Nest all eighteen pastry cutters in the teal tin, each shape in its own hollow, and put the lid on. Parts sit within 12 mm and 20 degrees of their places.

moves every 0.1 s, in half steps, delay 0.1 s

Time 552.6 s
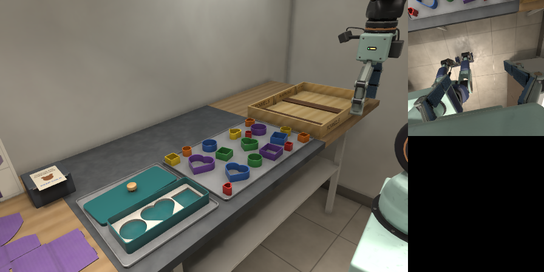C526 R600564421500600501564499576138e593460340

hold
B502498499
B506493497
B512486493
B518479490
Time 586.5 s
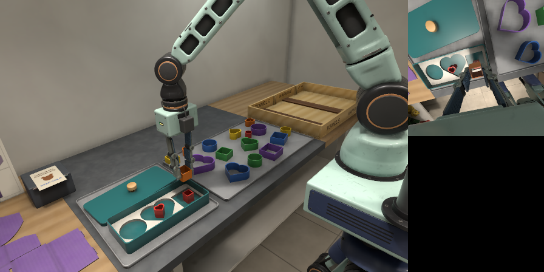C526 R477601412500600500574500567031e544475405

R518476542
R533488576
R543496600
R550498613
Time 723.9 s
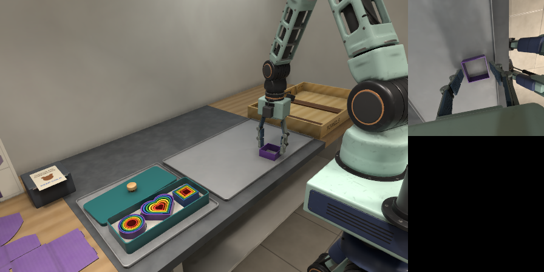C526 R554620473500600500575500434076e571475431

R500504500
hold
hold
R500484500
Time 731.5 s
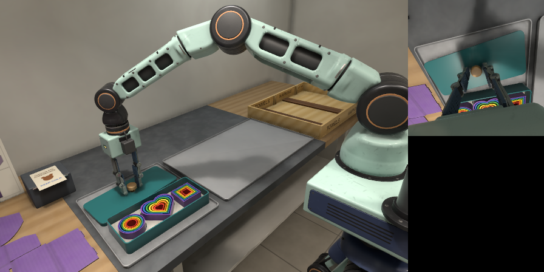C526 R434620423500600500572500570034e514514419

hold
hold
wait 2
R500484500
R501462498
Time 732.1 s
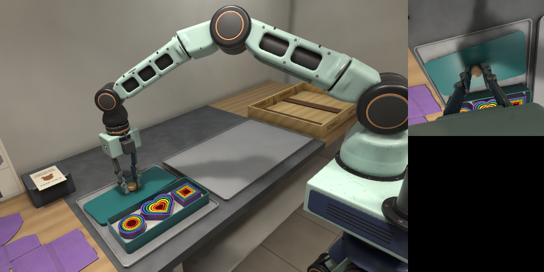C526 R434620423500600500572500570028e514514419

R504430497
R512418488500502500500
R545440457498504499500
R577476428498508499500
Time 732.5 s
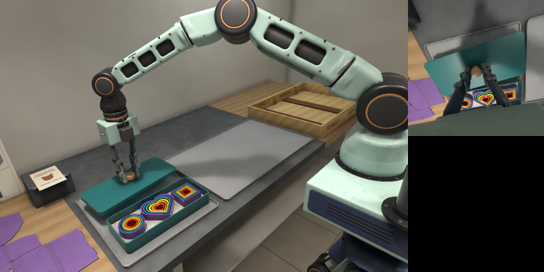C526 R436608422500600500572500569028e518506418

R585500425500510500500e547428480
R571510436501508498500e533452482
R543520461499506497500
R521522479
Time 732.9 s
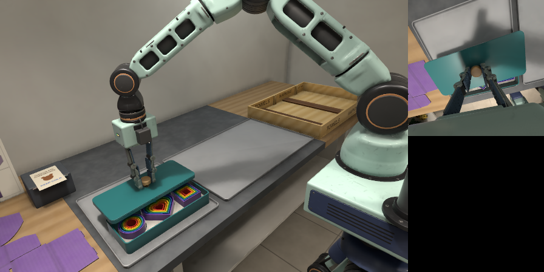C526 R452606407499600501576500565028e528491413

R508514493498502499500
hold
R500500500
R500500500
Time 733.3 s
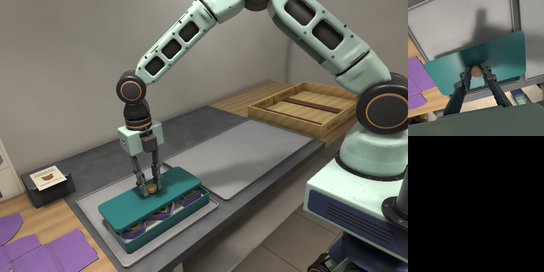C526 R455609404500600500577500564028e528491413

hold
R506500496496500498500
R512502493493502497500
R518504486490502497500
R519504483490500497500
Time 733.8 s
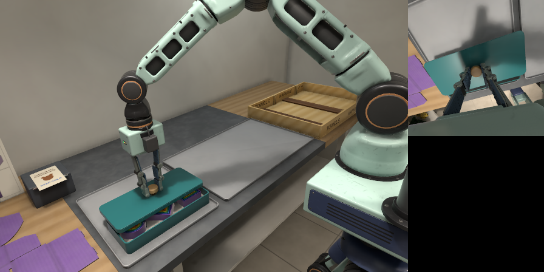C526 R456610404501600497578501563028e528491414

R517504484495500497500
R511504486
R503502488
R495502491
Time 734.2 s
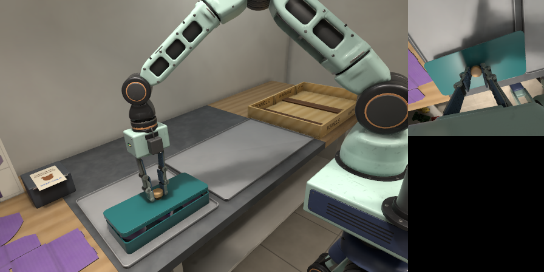C526 R459611400503600493578502563028e529490415

R496504494501500498500
R500504496504500495500
R505502494
R511502490
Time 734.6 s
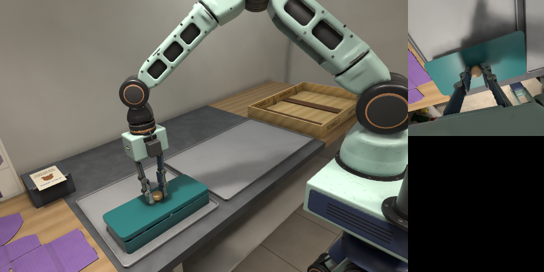C526 R459611399504600494578500563028e527491413

hold
R504502495502500501500
R504506497504500502500
R504508497506500505500
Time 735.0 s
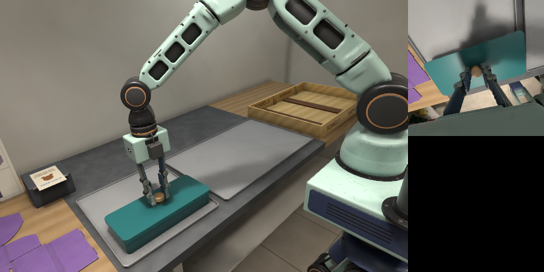C526 R460612397504600496578500563028e528490412

R503508499505500504500
R502506501503500504500
R500506500502500501500
hold
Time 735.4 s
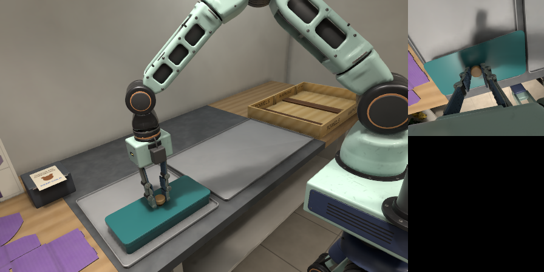C526 R461614397500600499578500563028e528489409

hold
R500504500500500500531
hold
hold
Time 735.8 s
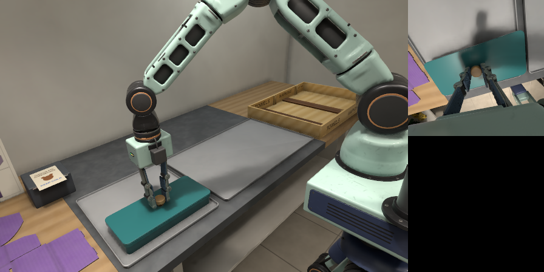C526 R461614397500600500578500563031e528489409

R500498500
hold
hold
R500498500
